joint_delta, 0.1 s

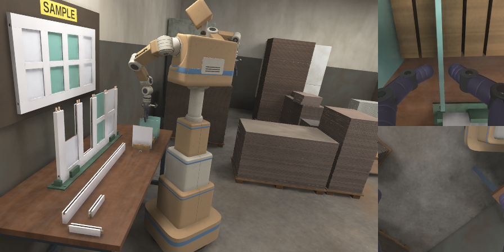R joints 116 2 72 133 83 30 38, 171 -498 1293, 0 0 -100, 0 100 0, 126, tips 0 -74 146, 0 74 147. L joints 67 15 -122 72 -46 -11 107, 351 197 893, 2 -2 -100, -74 67 -2, 16, tips 0 16 146, 0 -16 147. Torso joints 749. Base. Camera -1256 1085 1453, 73 -61 -30, -61 -79 11

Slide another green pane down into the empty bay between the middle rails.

Ri500500500 L500501500502500499501490t500495500i500505500
